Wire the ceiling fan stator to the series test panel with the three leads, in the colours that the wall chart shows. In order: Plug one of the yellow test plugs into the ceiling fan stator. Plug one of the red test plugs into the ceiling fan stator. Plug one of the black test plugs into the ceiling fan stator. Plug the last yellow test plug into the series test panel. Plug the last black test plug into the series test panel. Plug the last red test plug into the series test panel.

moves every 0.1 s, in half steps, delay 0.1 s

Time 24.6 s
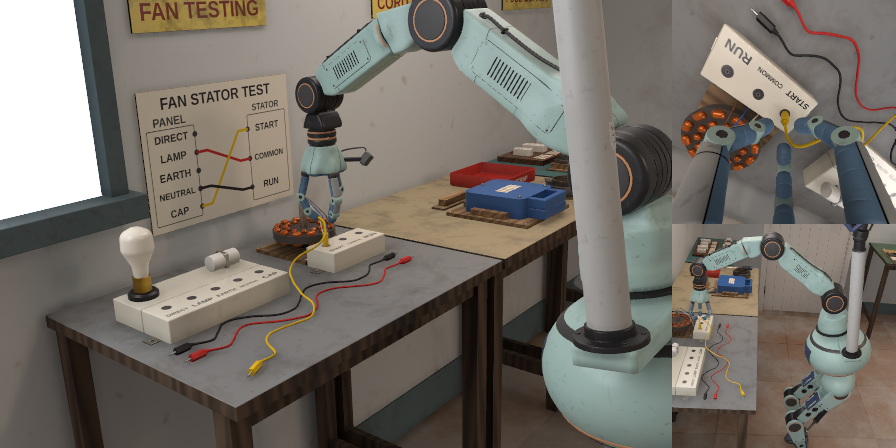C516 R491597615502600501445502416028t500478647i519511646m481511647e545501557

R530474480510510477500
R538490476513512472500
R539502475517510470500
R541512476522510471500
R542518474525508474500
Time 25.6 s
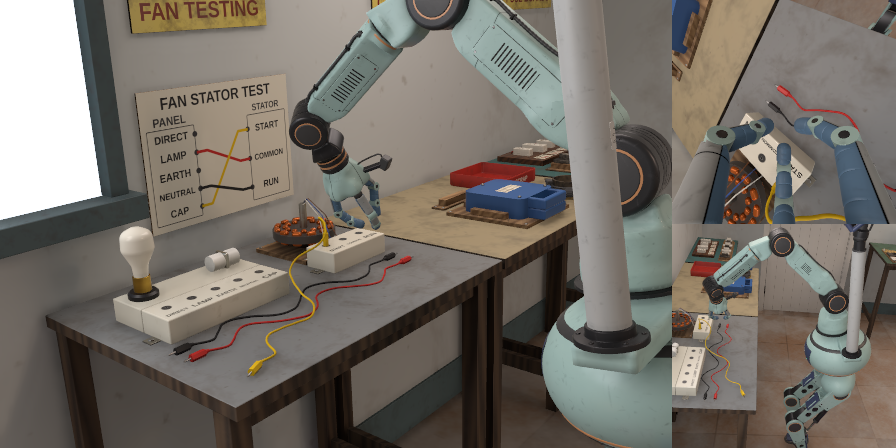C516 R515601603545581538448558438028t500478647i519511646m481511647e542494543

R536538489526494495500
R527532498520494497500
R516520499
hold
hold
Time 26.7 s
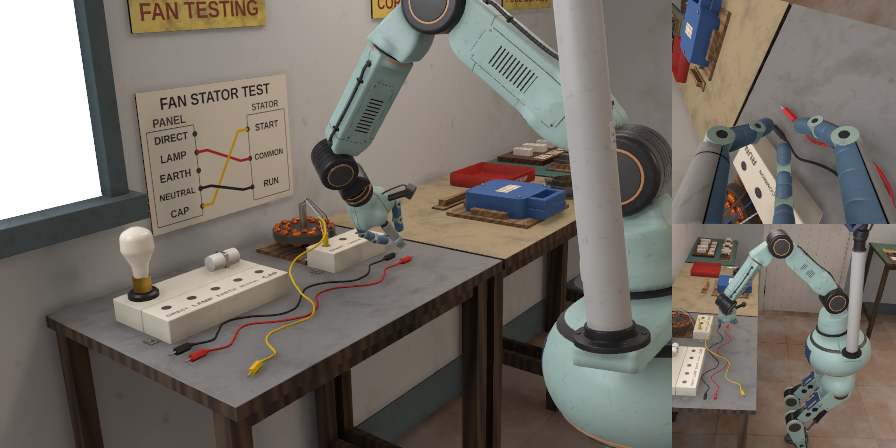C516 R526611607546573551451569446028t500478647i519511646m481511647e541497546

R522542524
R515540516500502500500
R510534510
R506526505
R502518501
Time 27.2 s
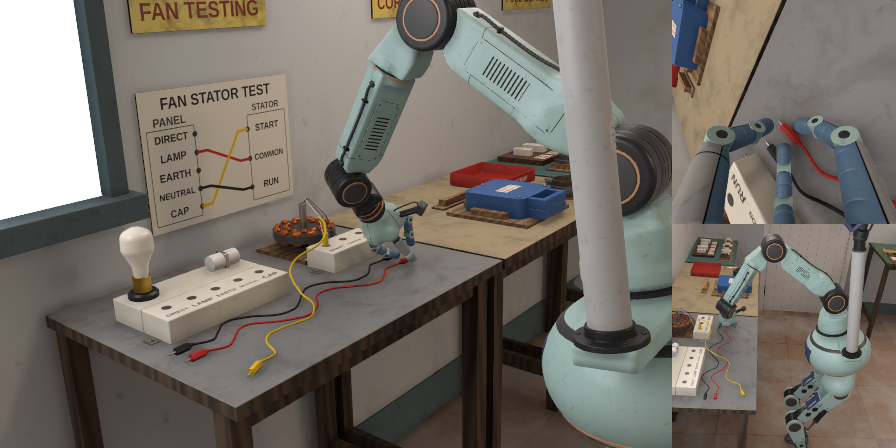C516 R531621612546573550451569446028t500478647i519511646m481511647e539503551

R500510500
hold
Ri500502501
Ri500503501m500503501
R499502502
R496500502
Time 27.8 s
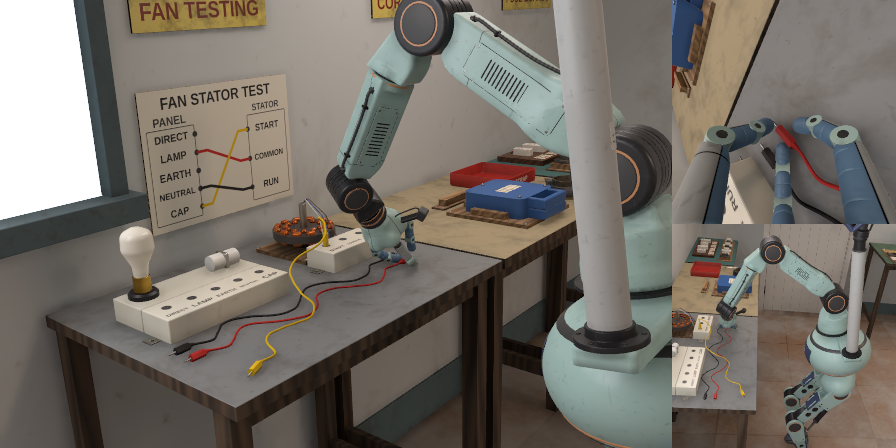C516 R531623612546573551451569446027t500478647i519509646m481509646e538504552

R493498502i500504501m500504501
R493502502
R496506502i500504501m499503501
Rm498503501
hold
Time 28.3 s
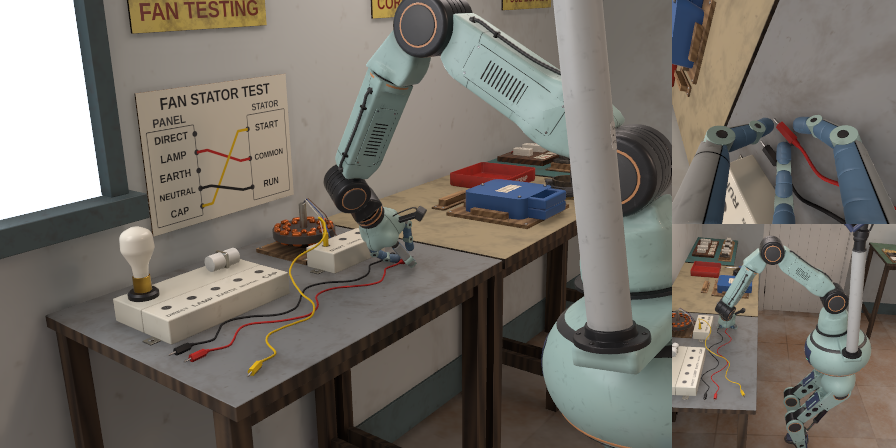C516 R530623612546573551451569446026t500478647i519509646m483510646e538504552

Rm497504502
Ri499506501m497505502
Rt500506500i494501501m503500502
R500506503t500505500i496501500m501500500
Rt500509496i488495495m511494495
Rt500516492i480490488m520489488
Rt500520489i476487484m525486484
Rt500513493i480490487m520490487
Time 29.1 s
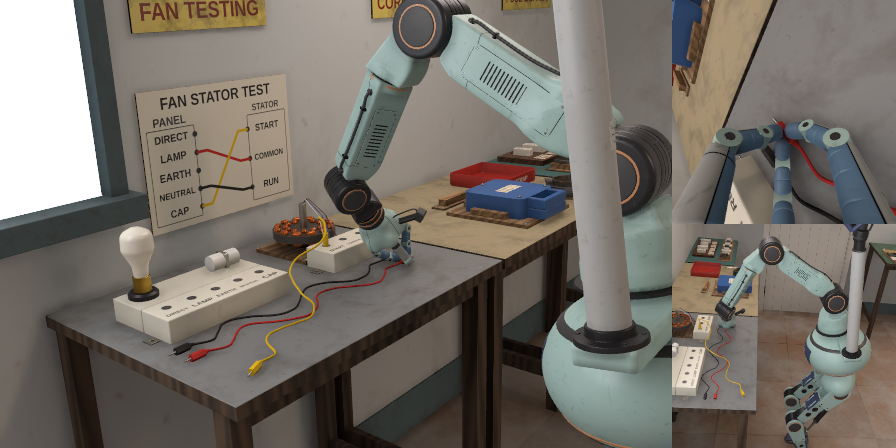C516 R530624613546573551451569446002t500494641i510502643m490502643e538505552

Rm520492487
hold
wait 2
R500502500
hold
R500502500
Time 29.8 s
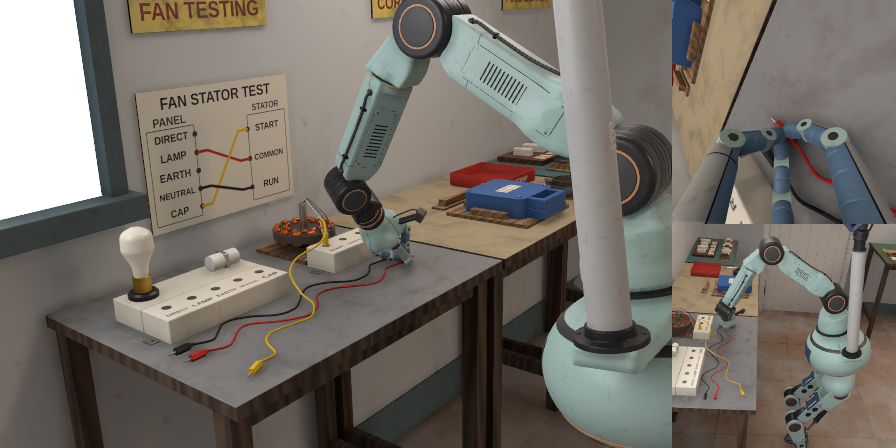C516 R530624613546573551451569446001t500494641i510502643m490502643e538505552

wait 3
R500498500
R500484500
R496470502
R489462504497506498500
R481460508491514496500
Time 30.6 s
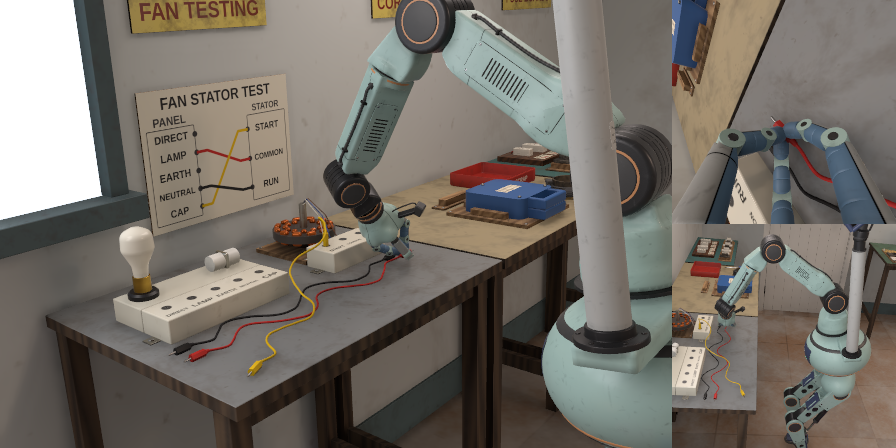C516 R529618613548573549450568446001t500494641i510502643m490502643e539502551

R476464512484520495500
R475470514478524496500
R473476512474526498500
R473480512472524501500
R476482512471522505500
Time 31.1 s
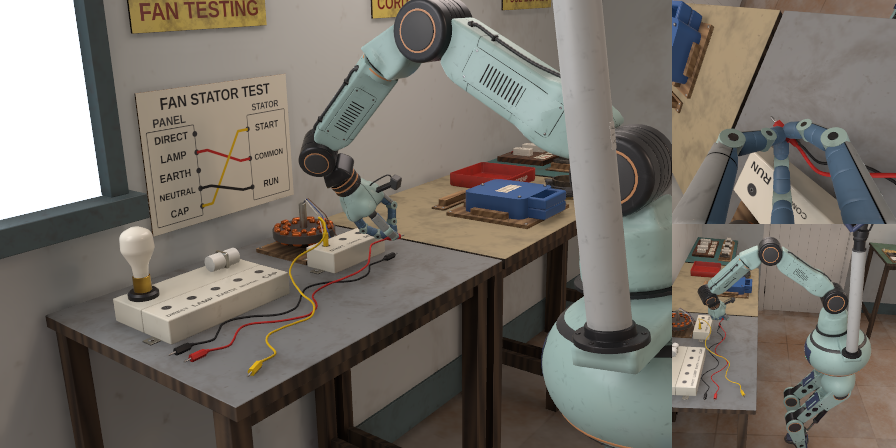C516 R522610615557579521440558445001t500494641i510502643m490502643e538509556

R479484512471520508500
R480486513472518511500
R480486513470518513500
R480488513470514517500
R482490511472512521500
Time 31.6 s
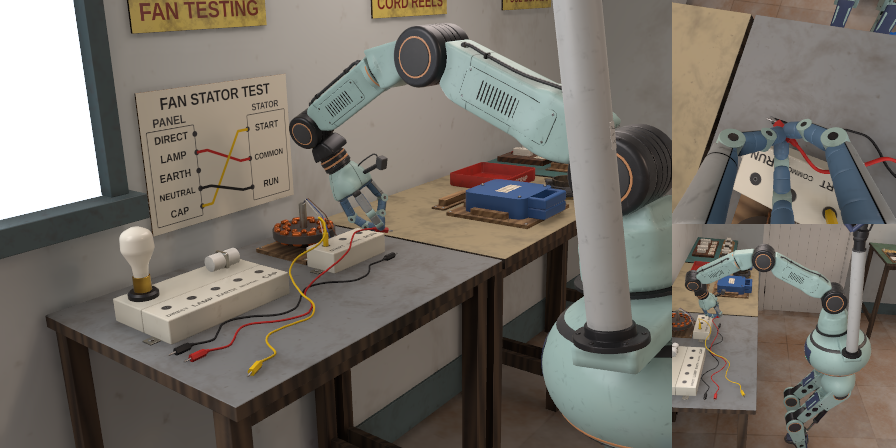C516 R516606618548587488425534443001t500494641i510502643m490502643e540519566

R483490510473512522500
R483492510474510525500
R484494511477508528500
R486494509478508529500
R486492509480506530500
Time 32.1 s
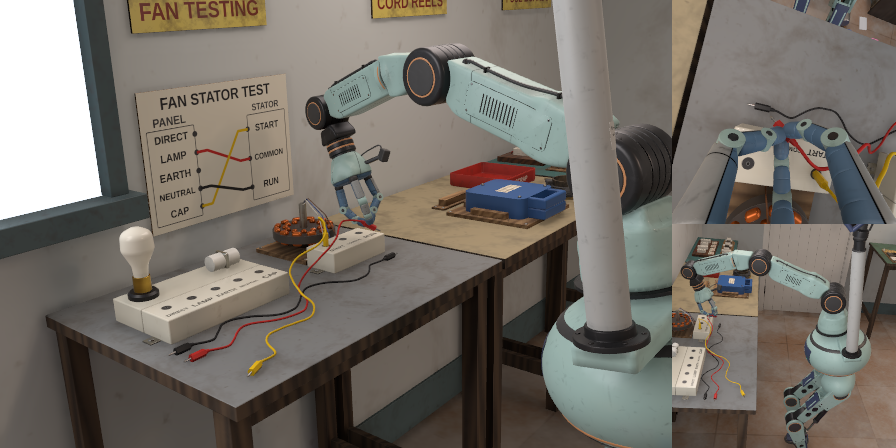C516 R510604620524590464416501446001t500494641i510502643m490502643e545527574

R487494508480504533500
R487496508483504535500
R487496508486502535500
R487496508488502536500
R488498506491502536500
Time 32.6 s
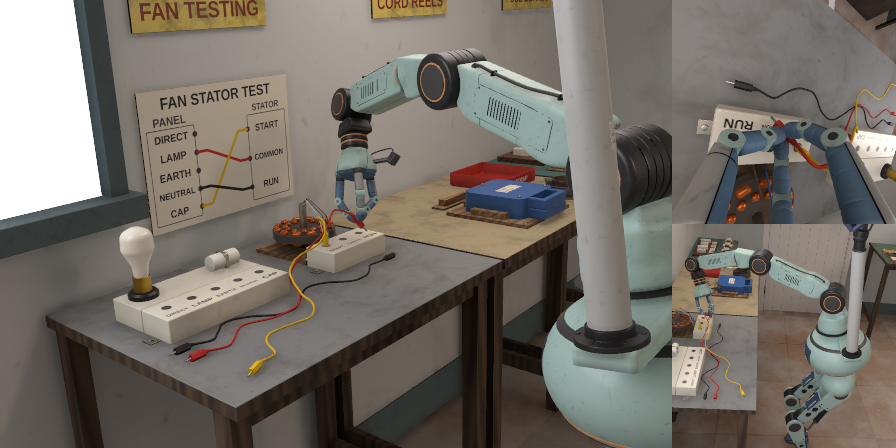C516 R505603621491586449421463451001t500494641i510502643m490502643e551529579

R488498506492500537500
R488500506492500537500
R491502506495500536500
R491502506497500538500
R492502504499500537500
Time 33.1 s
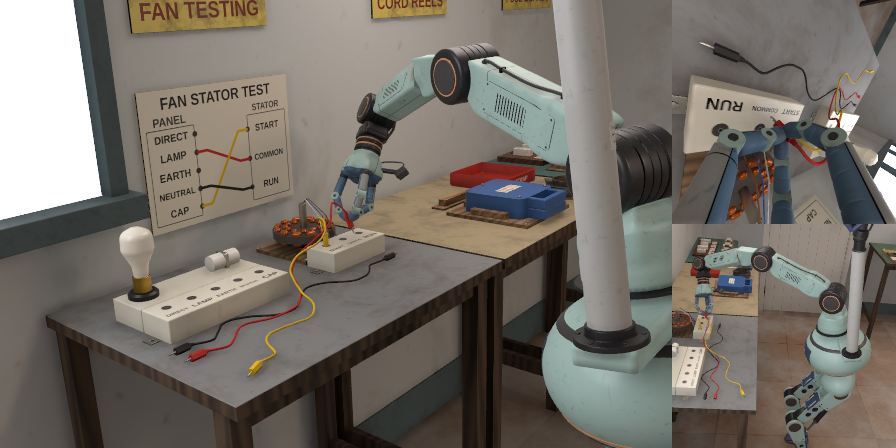C516 R501602623465576446438438453001t500494641i510502643m490502643e558527582

R492506504501498536500
R495508504502498527500
R496510502501500518500i480493486
R497506500500500510500
Rm521493486
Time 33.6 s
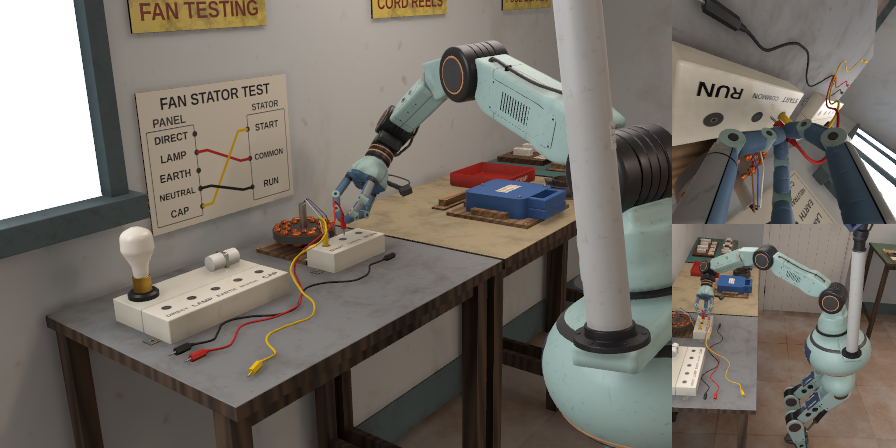C516 R499604623449567446453426452001t500494641i510502643m490502643e561527584

R500502500
hold
hold
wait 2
R500502507503498502500
R499504514504496505500
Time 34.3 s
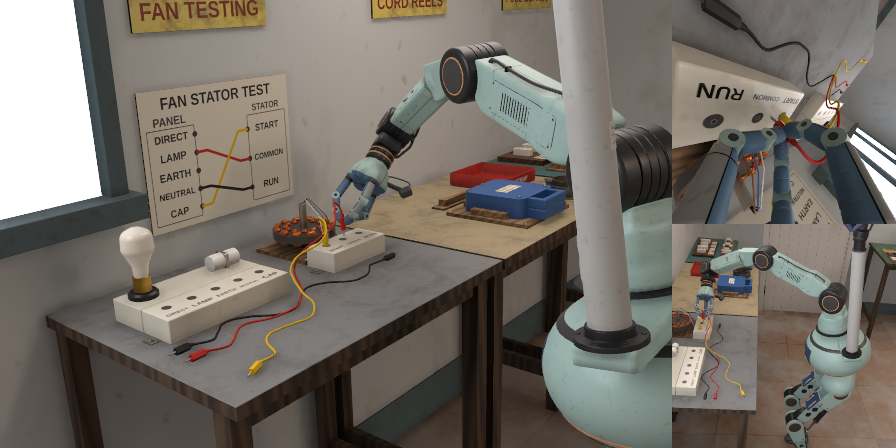C516 R499605624449567446455426450001t500494641i510502643m490502643e561528584

R498508516502496504500
R498510513502498501500
R500508507
R500508503
R500508500
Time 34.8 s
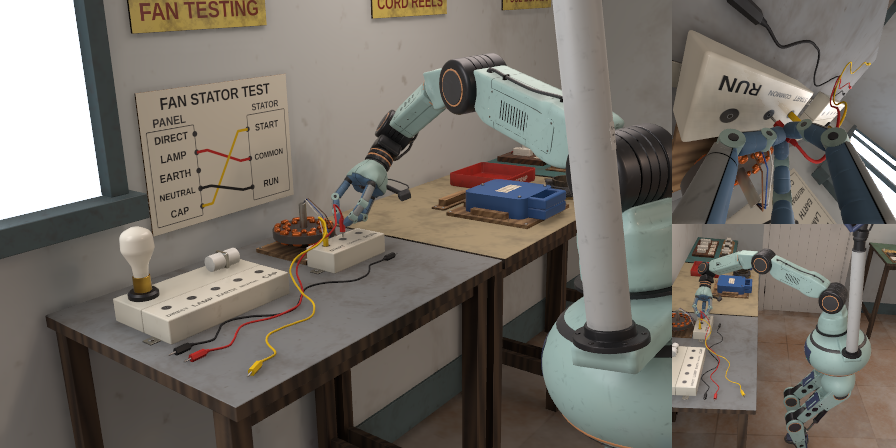C516 R499607627449567446457426449001t500494641i510502643m490502643e561533586

R500508500
R500510500
R500510500
R500508500i480492486m520492486
hold
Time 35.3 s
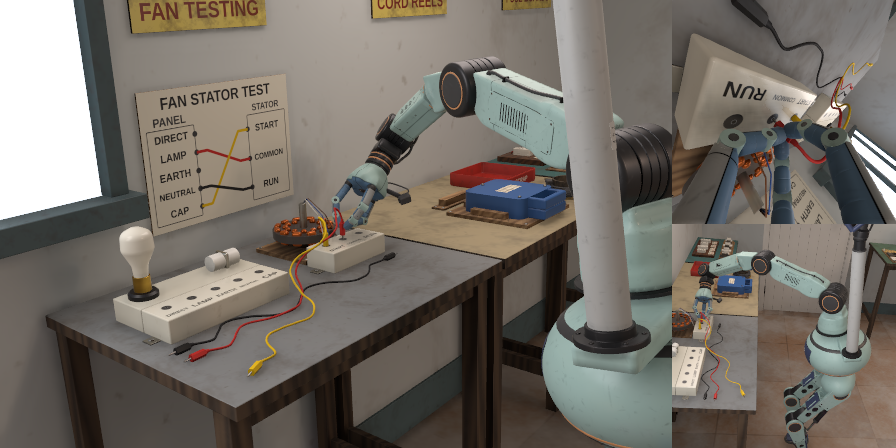C516 R499608627449567446457426449001t500495641i510502643m490502643e561534586

hold
R500504500
hold
Rt500514491i473488479m527488479
R500506500t500518487i469485472m532485472
R500510500i468485471m532485471
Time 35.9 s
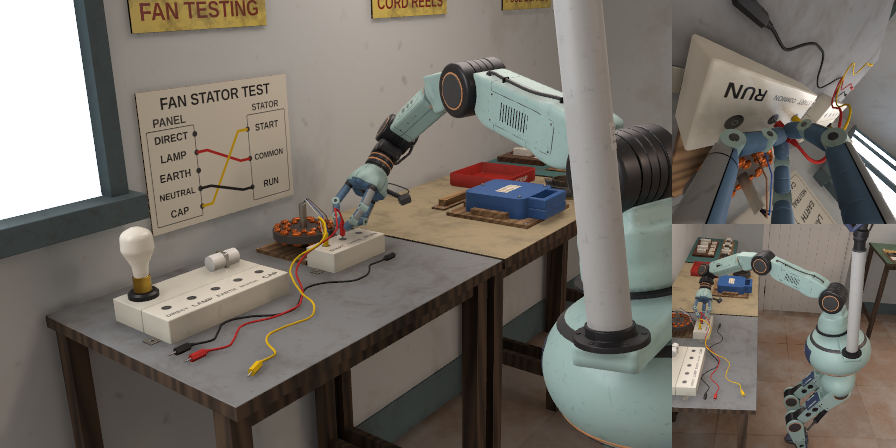C516 R499609627449567446457426449000t500496640i510503643m490502643e561534586

R500512500t500517487m532485470
R500514500
R500516500
R498516499
R498514499
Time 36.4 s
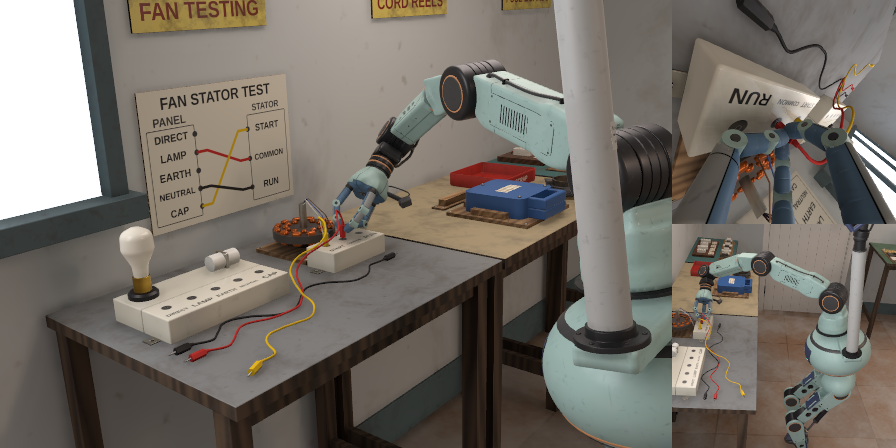C516 R499610627449567446457426449000t500498638i510503643m491503643e561535586

hold
hold
hold
Rt500514490
R498506499t500510492i471486475m529485475
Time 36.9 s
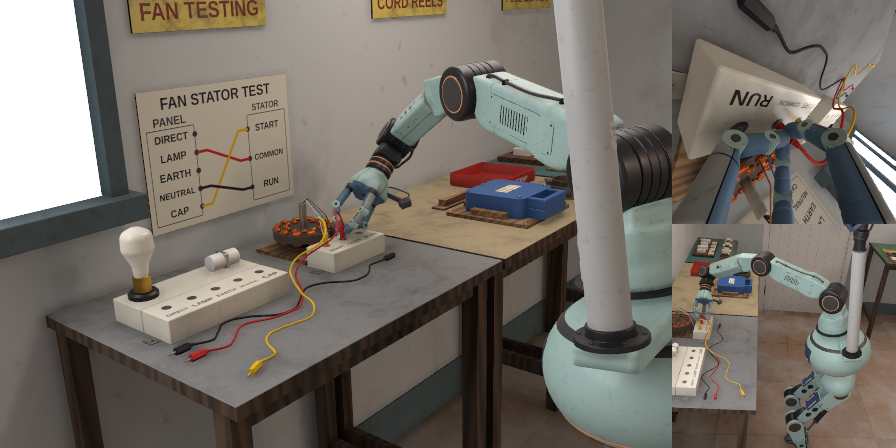C516 R499611627449567446457426449000t500499638i510503643m490503644e561536587

R498502499t500499501i485494490m515493490
R498498499t500486507i502504501m498504501
R500496500t500482508i507507503m492507503
Ri509509503m491509503
R498496499503500500500i508508503m492508503
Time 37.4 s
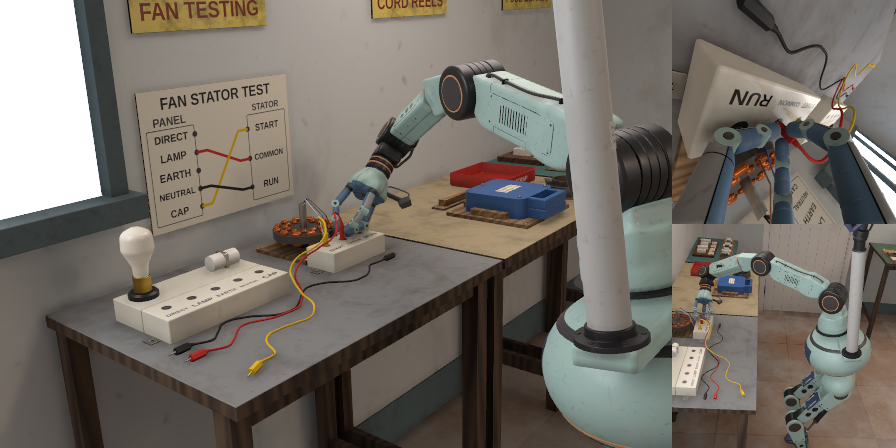C516 R499610627449567446457426449018t500483646i515508646m485508646e561535586

R498490499510500493500i503502501m497503501
R498484499516500485500m500500501
R497480498520498480500i499499500m501499500
R495480496524498478500i499499500m501499500
R495482496525500476500
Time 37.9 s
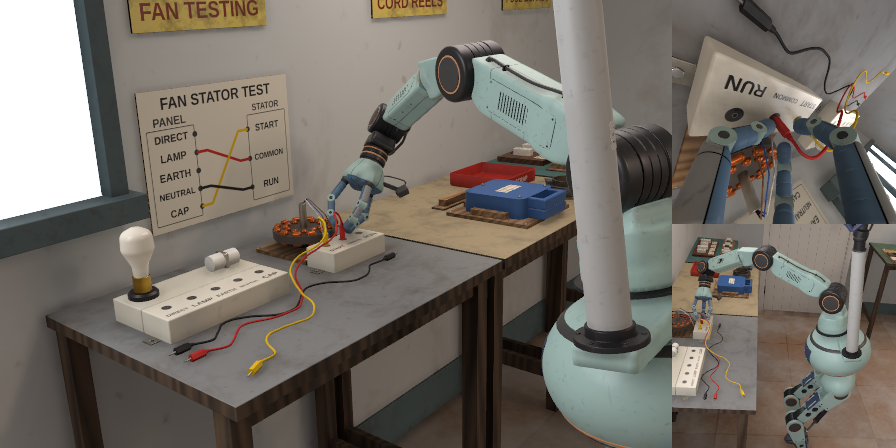C516 R499607627460581457448441438025t500480647i518510647m482511647e558523581

R495484494525500476500
R495488496525500476500
R494488495525498476500
R494490495525498476500
R495492494524500478500
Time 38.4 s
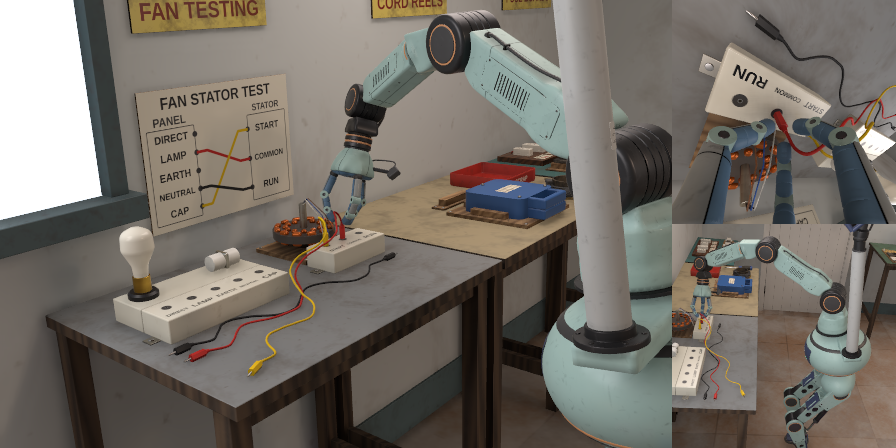C516 R498604626482596481438473426024t500480647i517510647m482510647e553511571

R495494494525500476500
R495496496524500478500
R494498498522498481500
R497500498518498483500
R498500499510500490500
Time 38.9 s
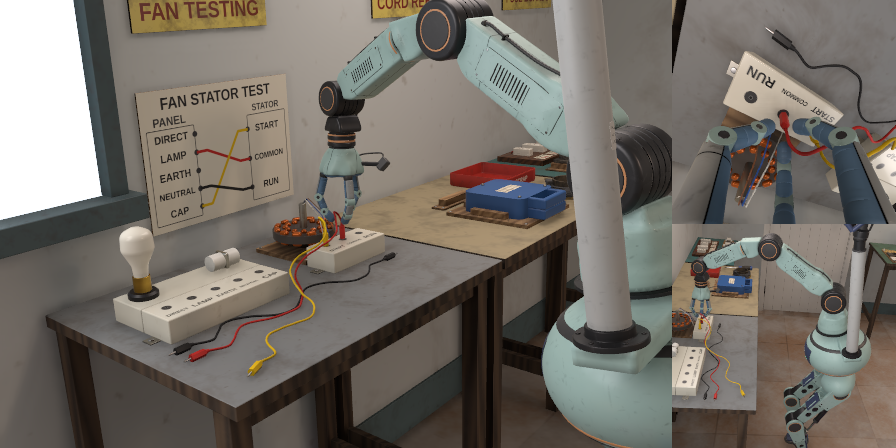C516 R497603625498600499436498423024t500480647i517510647m482510647e548506564

hold
hold
R504508501t500505500i496498500m505497500
R507514500
Rt500505500i496497500m505497500
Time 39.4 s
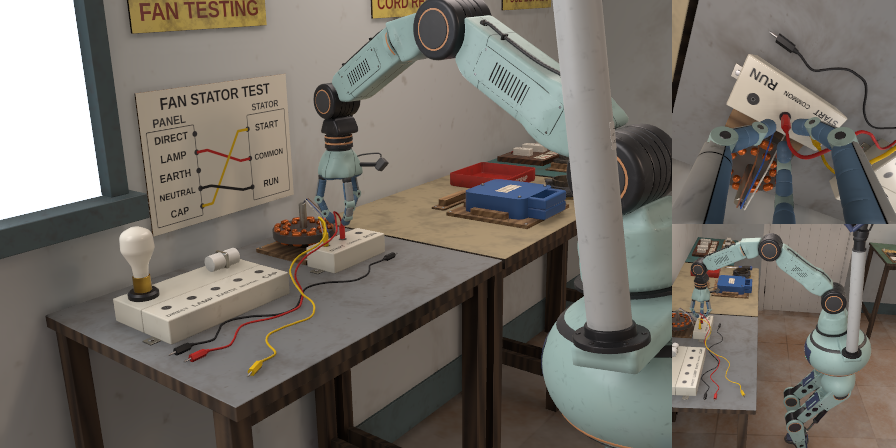C516 R498605626500600500436500423016t500484647i514508647m486508647e548506564

Rt500505500i496497500m505497499
R500500500t500505500i495497500m505497500
Rt500505500i495498500m505497500
Rt500505500i495498500m505497500
R500502500t500505500i495497500m501500499
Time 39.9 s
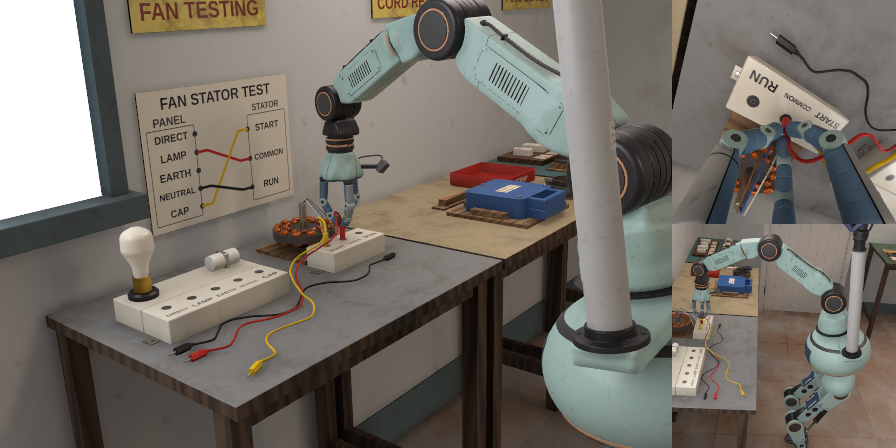C516 R498605626500600500436500423003t500492647i509505648m491505648e548506564

R500510500t500505500i499500499m500500499
R500518500t500505500
R502522501t500506496i490495494m510495495
R502522501t500513491i480489488m520489488
R500528500t500508495i485492493m514492493
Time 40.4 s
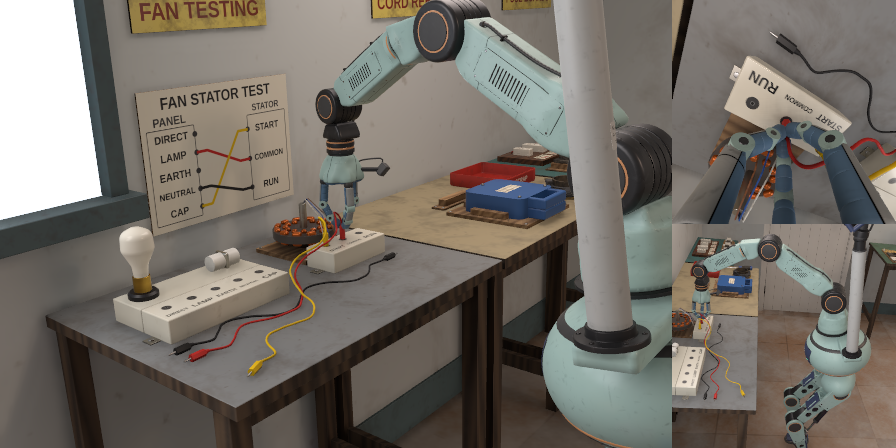C516 R498607626499600500436500423000t500495646i508504646m490504646e547507564

R500530500t500504497i491496496m509496496
R502532501500500497500
R502532504
R504532505
R504532508
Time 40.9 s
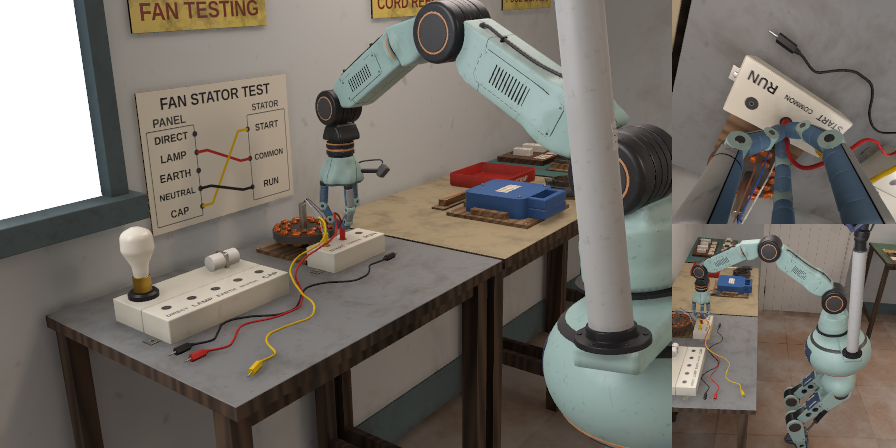C516 R498607626499600500436500423001t500494646i508503646m490504646e547508564

hold
hold
R503520502t500504499
R502510501t500499499i495498498m504499498
R500506500t500490501i504503500m497503500
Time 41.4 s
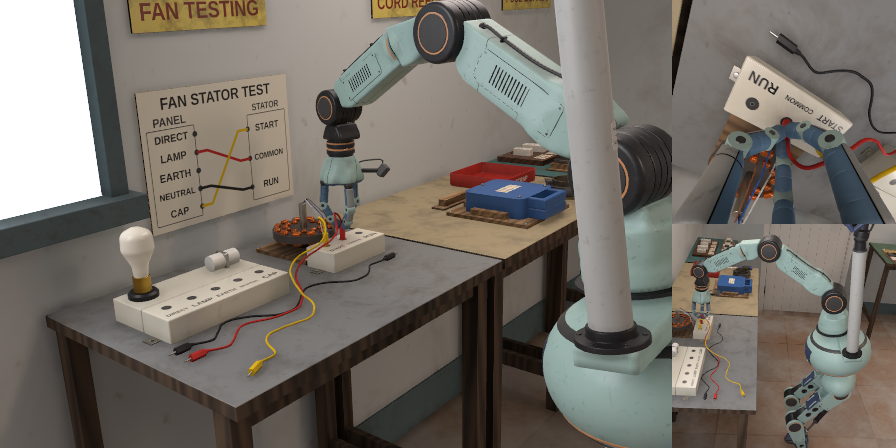C516 R498607626500600500436500423001t500494646i509504646m490505646e547508564

R501502498t500484501i510507501m491506500
R501500498t500486501i511507501m491507501
R498496499m492506501
R498484499i503502500m497502500
R500474500
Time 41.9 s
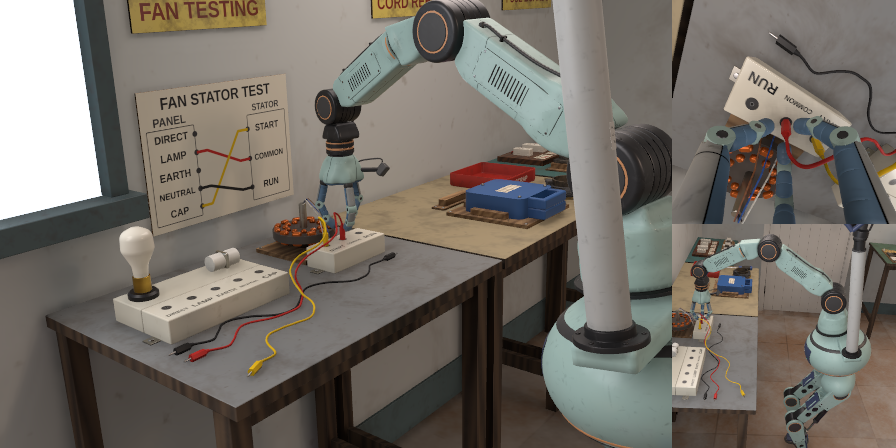C516 R498605626500600500436500423028t500478646i519511647m480512647e547507564

R500482500
hold
hold
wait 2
R503482500
R504464498
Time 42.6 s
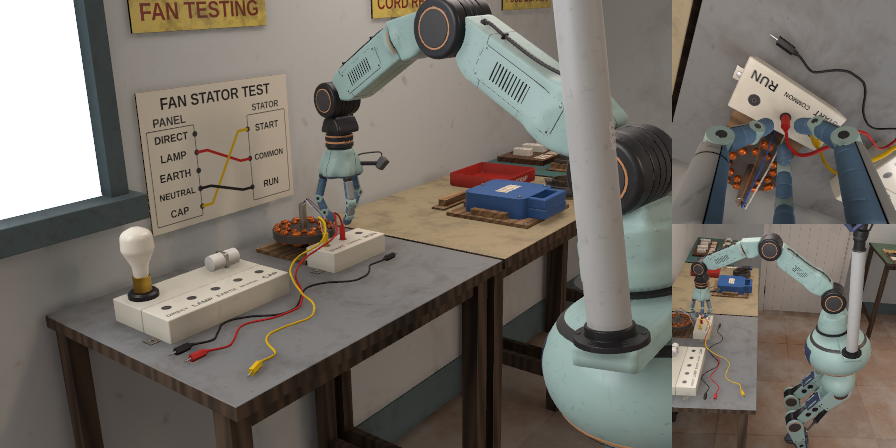C516 R498602626500600500436500423028t500478646i519511646m481511646e548505563

R507458490502500494500
R510462483506502485500
R515474476511502478500
R516488472515500474500
R520500470519500472500
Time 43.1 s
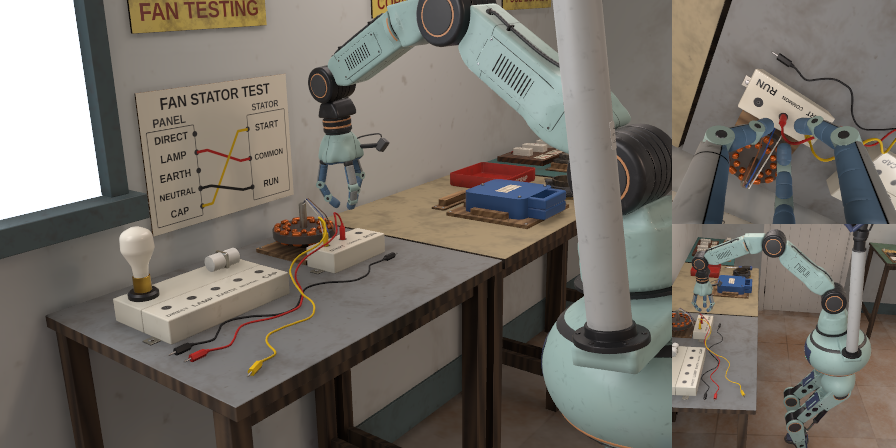C516 R502593622512599506436513424028t500478646i519511646m481511646e548499557

R520506470522498471500
R520512470524494475500
R520516470524492478500
R523520470524488481500
R524526468526486482500
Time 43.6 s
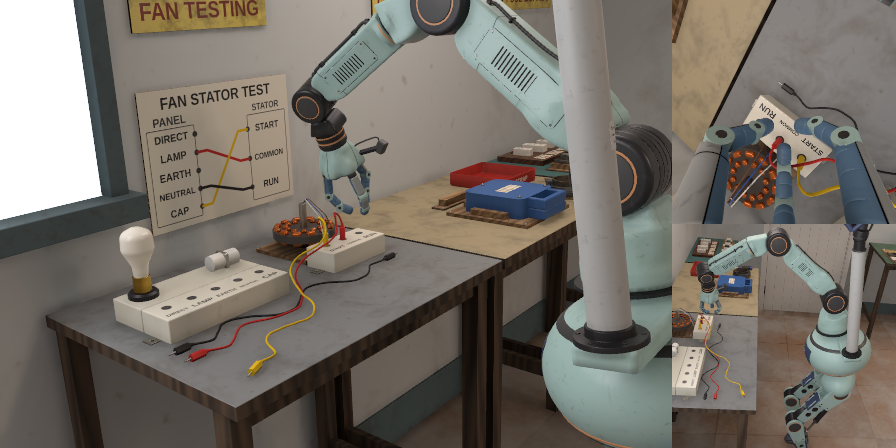C516 R508596614534590528446543428028t500478646i519511646m481511646e544495548

R524528468527482488500
R525528471524480491500
R525530476525478494500
R523532480522476497500
R520532487516478499500
